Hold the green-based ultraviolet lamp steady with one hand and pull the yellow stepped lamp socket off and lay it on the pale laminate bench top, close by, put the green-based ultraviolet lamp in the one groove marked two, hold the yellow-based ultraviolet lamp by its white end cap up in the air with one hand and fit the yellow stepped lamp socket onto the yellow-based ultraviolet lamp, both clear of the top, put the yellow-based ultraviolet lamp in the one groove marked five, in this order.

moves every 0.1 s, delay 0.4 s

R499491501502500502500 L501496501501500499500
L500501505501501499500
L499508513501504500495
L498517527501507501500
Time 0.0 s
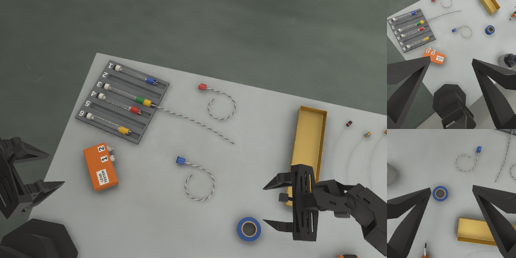C568 R540696284439579507505495600066 L433662294550584522558487420066

L497526541501511501491
L497530553502515501500
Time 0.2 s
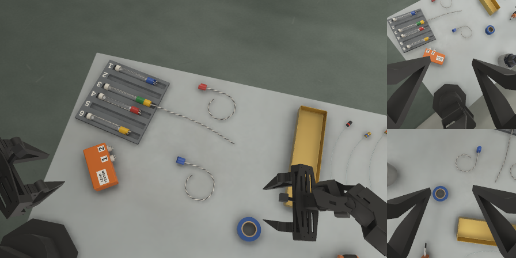C568 R540696284439579507505495600066 L433662294550584522558487420066

L496531561503517501497
L496533563504518501500
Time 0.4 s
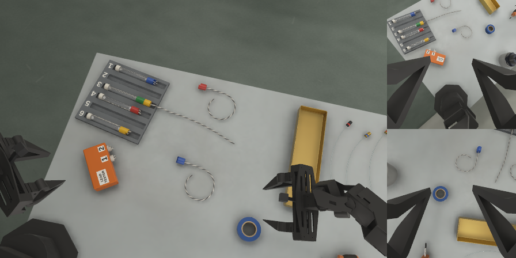C568 R540696284439579507505495600066 L433663296550584521555488418063

L496533563504518501496
L495533563505518501500
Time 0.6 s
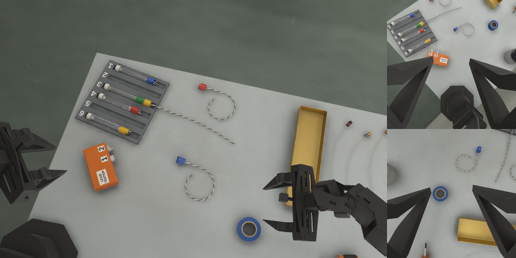C568 R540696284439579507505495600066 L433667302550585518549489414057

L495534564504518502496
L494535565504519502500
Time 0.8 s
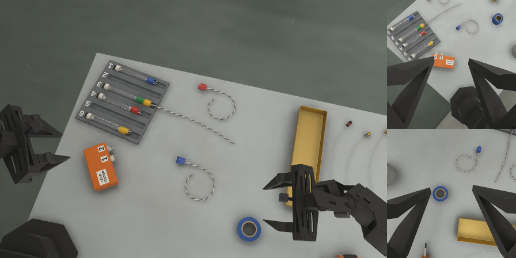C568 R540696284439579507505495600066 L432673311551585513540490409054

L494535565504519502496
L494534565504519502500
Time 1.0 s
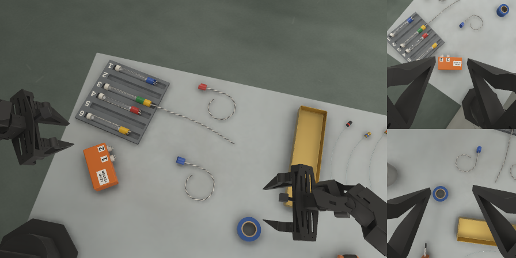C568 R540696284439579507505495600066 L432680321551586509530492405050

L493534565504519503497
L493534565505519503500
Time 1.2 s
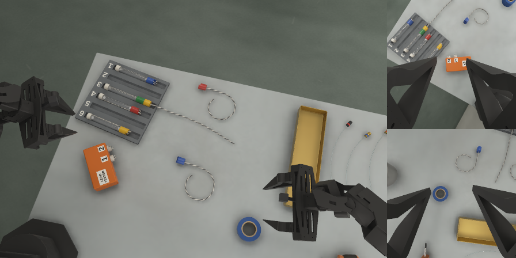C568 R540696284439579507505495600066 L431686330550586505519494402046

L492535564505520503496
L491536563505520502500
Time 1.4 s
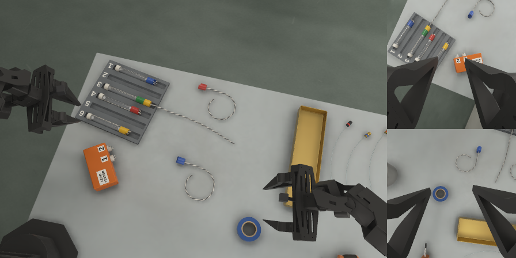C568 R540696284439579507505495600066 L430693339550587500508495400042

L491537562504519502500
L494537560504519502500
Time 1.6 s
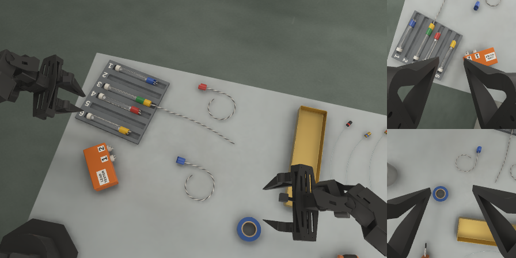C568 R540696284439579507505495600066 L430699349548588495497496400039

L499537556504518503496
L504534546505515502500
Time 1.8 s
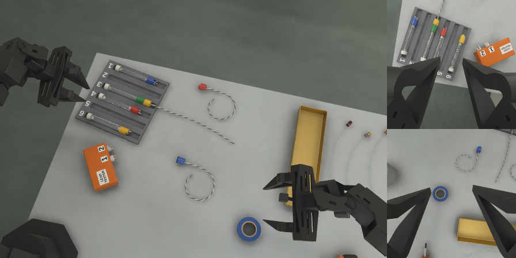C568 R540696284439579507505495600066 L429705359546588491486498401035

L509531532505511502500
L512524517504507501500
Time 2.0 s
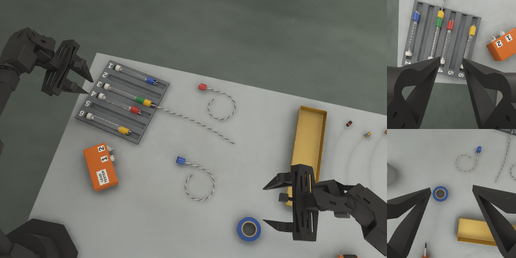C568 R540696284439579507505495600066 L428712368544589487475498403035

L513517506502504500500
L510508501
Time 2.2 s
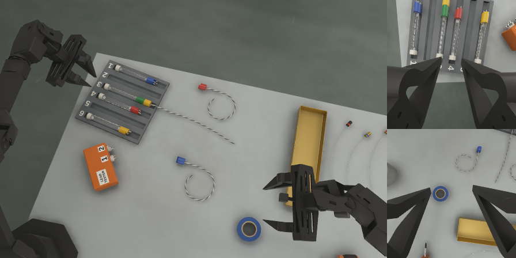C568 R540696284439579507505495600066 L427720376541590484466499406031

L507501501
hold
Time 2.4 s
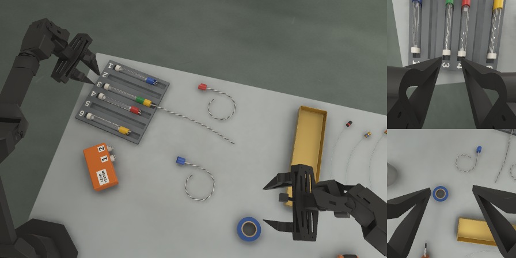C568 R540696284439579507505495600066 L428726380539590483461499408031

hold
hold
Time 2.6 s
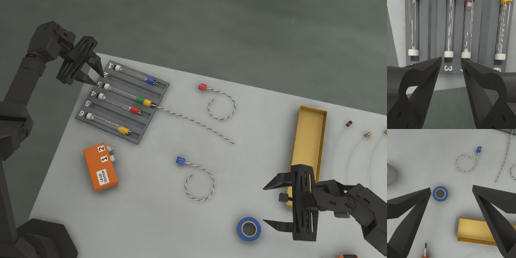C568 R540696284439579507505495600066 L430730381539590482459499409031

hold
hold
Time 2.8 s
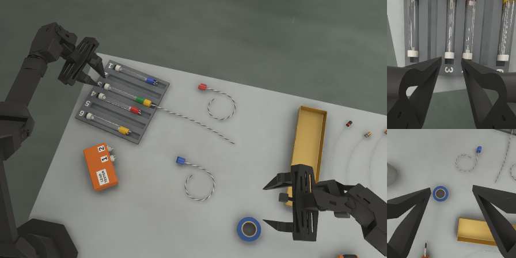C568 R540696284439579507505495600066 L430731381539591482459499409031

hold
L502495504502501498500
L501496506502500498500
L503500507502499497500
L504502508502499497495
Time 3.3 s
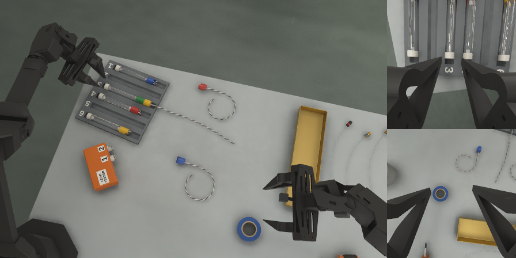C568 R540696284439579507505495600066 L430731381539591482460499409031

L506506505501499497500
L507509502501500498500
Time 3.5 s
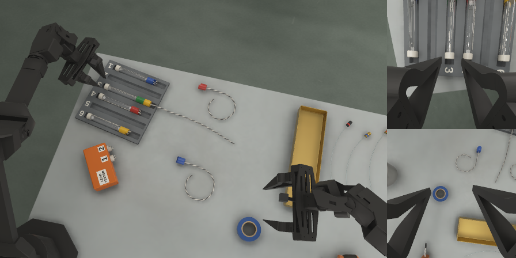C568 R540696284439579507505495600066 L430731381539590482459499409031

L507506501
L507503500501501499500
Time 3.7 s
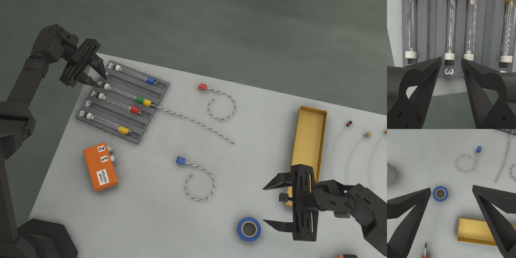C568 R540696284439579507505495600066 L431733381540590481460499409031

L507499500
hold
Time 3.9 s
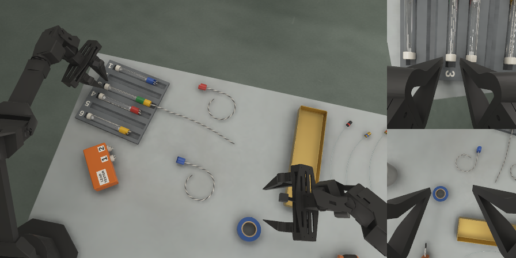C568 R540696284439579507505495600066 L431735381541589481460499408026

hold
hold
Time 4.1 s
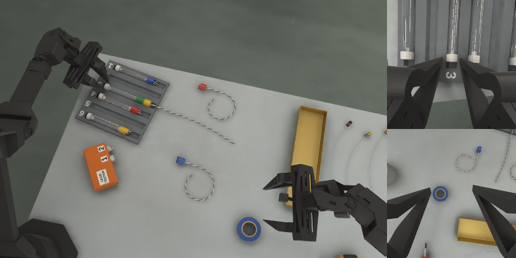C568 R540696284439579507505495600066 L432737381541589481461499408026

L504493502502501499474
hold
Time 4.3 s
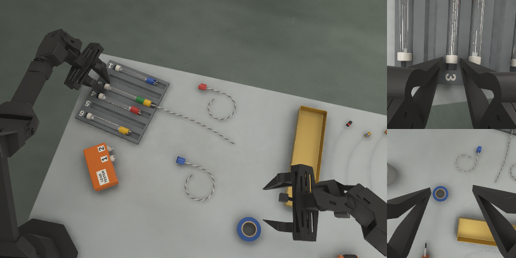C568 R540697284439579507505495600066 L432738381541589481460498408026

hold
hold
hold
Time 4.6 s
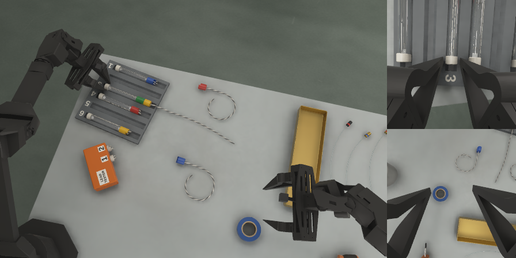C568 R540697284439579507505495600066 L432738381541589480460498408026

hold
R493492507504501501500 L501481505503500499500
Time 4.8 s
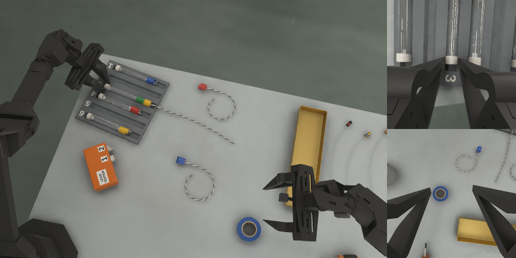C568 R540697284439579507505495600066 L432738381541589480460498408018

R487495513506502500494 L498469507505499499500
R476500523510504498500 L498457506
R466505532513506497491 L501446504
R460508540516508495500 L508443496505499499500
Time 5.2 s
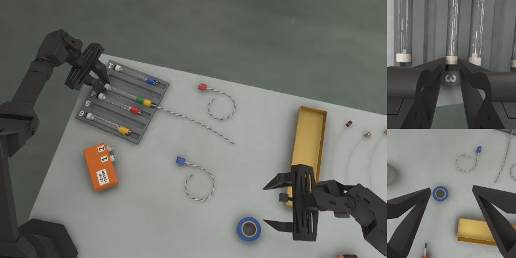C568 R540697284439579507505495600066 L432738381541589480460498408017

R458509545518508494494 L518449485505498499500
R457510549520509494500 L533461470503497499500
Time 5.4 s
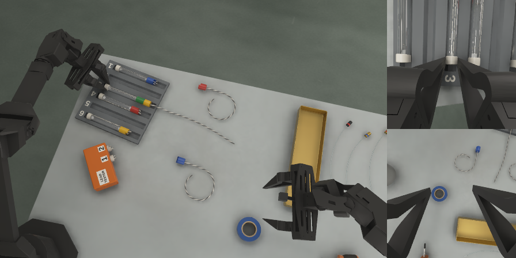C568 R539697285440579508506494600063 L432738381541589479460498408017

R456510551521508494495 L547473456502497499500
R456509551521508494500 L555481449502496500500
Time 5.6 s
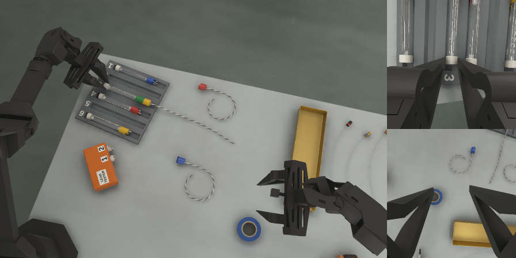C568 R536699289442580514509489599054 L433734380542589479460497408017

R456507549520508493500 L556485447502495500500
R459507544518507494500 L554486448502494499500
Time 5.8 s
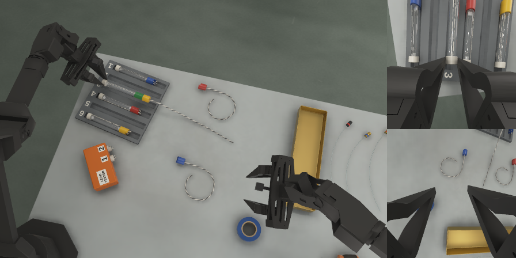C568 R530703296447582523513481597048 L433728379542589481462498408017

R464507539516506495496 L552487450502494499500
R473507534512504497500 L552487450502494499500
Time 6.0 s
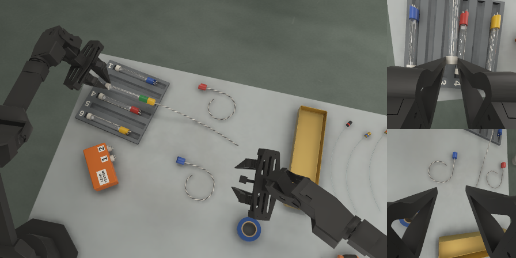C568 R524706303452581533517472594043 L438726373542589481464497407017

R482506531509503499500 L551487452502494499500
R488501524 L544487459
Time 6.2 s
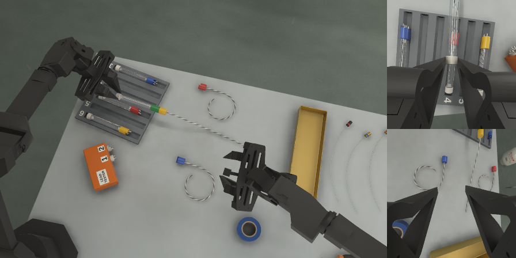C568 R518710311458580543521463590043 L447726364541589481466496406017

R491496517504500502500 L533486470503497498500
R494490512 L520486483
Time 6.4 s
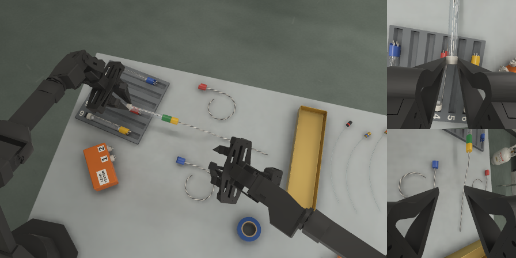C568 R513713317463578550522455586039 L454726356542589482470495405017

L510486493503498498500
hold
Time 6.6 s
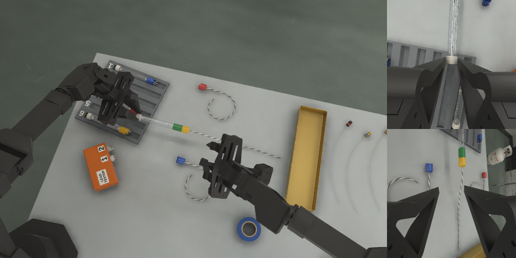C568 R510717321466577554522451584039 L462727348542589483473494404017

hold
hold
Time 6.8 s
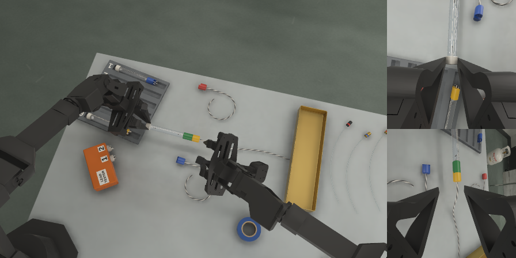C568 R509719323467576555522450583039 L468727342542589483474493404017

hold
hold
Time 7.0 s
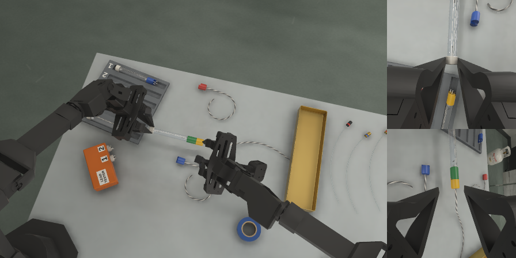C568 R508720324466576555522450583039 L469727340542589483475494403017

R498487508
R497489511504499502500
R497494516
R497498520505498502500
R497500522
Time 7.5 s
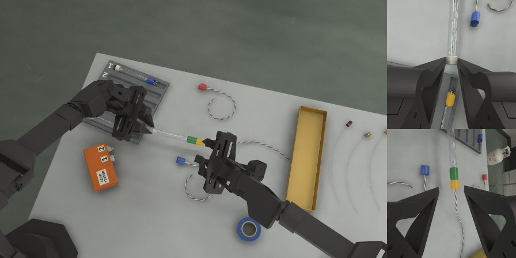C568 R508720324466576555522450583039 L469727340542589484476494403017

R496501522505499503491
R495500520
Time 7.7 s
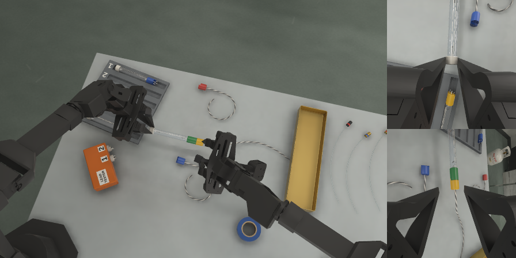C568 R508720325466576555522449583039 L469727340542589484476494403017

R493498517504500502500
R494494514
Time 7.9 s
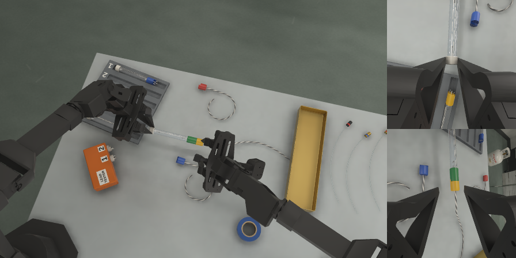C568 R507722326466576555521449583039 L469727340542589484476494403017

R495491512
hold
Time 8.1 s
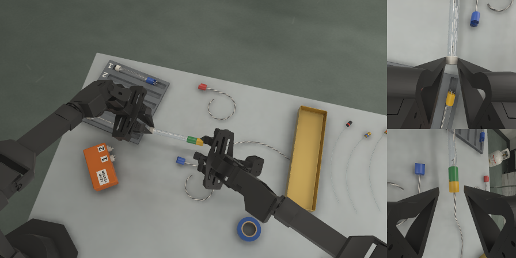C568 R507725329466575556520448583035 L469727340542589484476494403017

hold
hold
